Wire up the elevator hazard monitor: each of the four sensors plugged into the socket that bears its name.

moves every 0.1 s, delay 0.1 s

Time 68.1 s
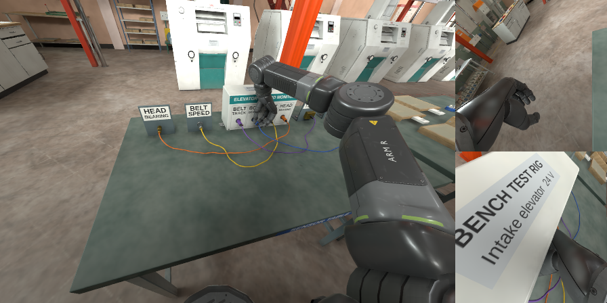C543 R542591399469595495591531526007t515537624i522560626m506559627r487555623l472554609e573537326 L396555290502600502584499446026t515474624i521432625m504433625r488432621l472430609e378525208 E476534

R496497506m498478488
R495497507t510555456
R495498507
R496498507
R495498508
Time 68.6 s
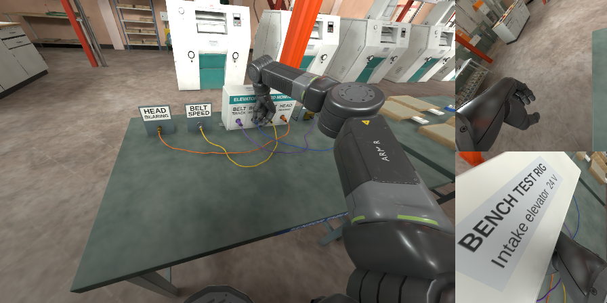C543 R541591401470595494592531526007t515538624i522560626m506559627r487553622l472553609e570538327 L396555290502600502584499446026t515474624i521432625m504433625r488432621l472430609e378525208 E476534

hold
hold
hold
R498499504
R500499501
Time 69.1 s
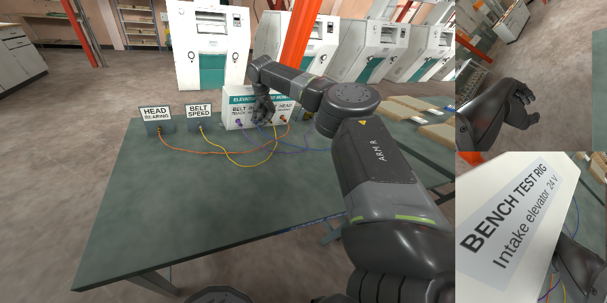C542 R541591401470595494592531525007t515538624i522561626m505559627r487552622l472553609e569539328 L396555290502600502584499446026t515474624i521432625m504433625r488432621l472430609e378525209 E476534

R501499499
R501499498e507495497
R501499498
hold
hold
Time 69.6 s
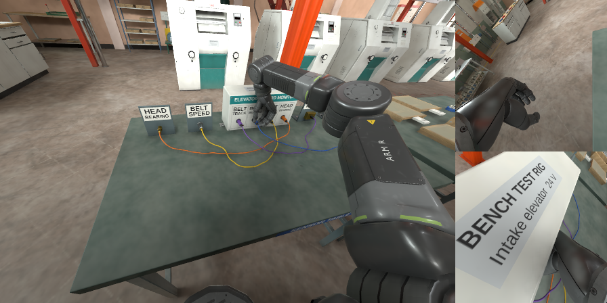C543 R541591400469595495591531526007t517538624i522561626m506559627r488552622l472553609e572537326 L396556290502600502584499446026t515474624i521432625m504433625r488432621l472430609e378525208 E476534

hold
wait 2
R502499498
hold
hold
R501499499500500500500
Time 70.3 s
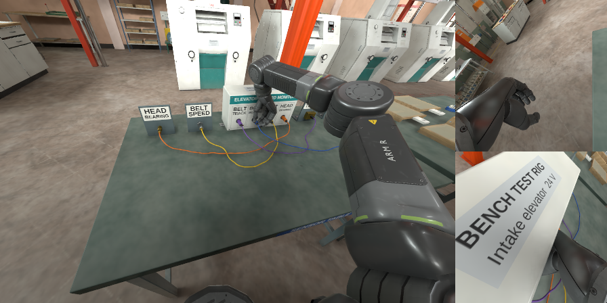C543 R542591400469595496591531527007t517538624i522560626m506558626r488552622l472553609e573537326 L396555290502600502584499446026t515474624i521432625m504433625r488432621l472430609e378525207 E476534

hold
hold
hold
R501499499
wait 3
Rt509555457i497464480
Rt507551463i497468483m499481490r501494496l500501500
Rt502531485i498483492m499491494r500502498l499506500
Rt499501498i499499498m499503498r500510500l500511500
Rt499492500i500503499m500506499r500511500
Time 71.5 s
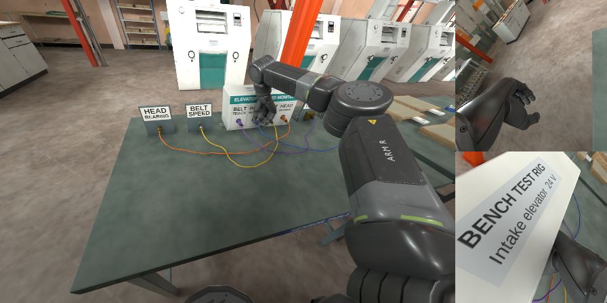C543 R541591400469595496591531527008t516538624i521562626m504559626r488554621l471557609e573537326 L396556290502600502584499446026t515474624i521432625m504433625r488432621l472430609e378525207 E476534

Rt499490501i500503500m500506500r500511501l500508500
Rt498492500r500505500l501504500
Rt499497500i500501500m500501500
Rl501501500
R502494497t500499501i500502500m500502500r500502500l500503500
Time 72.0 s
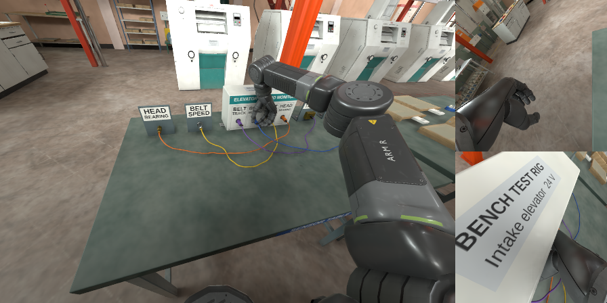C543 R542591400469595496591531526022t515528624i521565625m504565625r488565621l473566609e573537326 L396555290502600502584499446026t515474624i521432625m504433625r488432621l472430609e378525207 E476534

R506488493i500503500l500503500
R509481486r500502500
R510479479i499500500m500499500r500500501
R510478471t501495500i500505500m500505500r500505500l500505500
R509480464500499499500t501490500i500510500m500510500r500510500l500510500
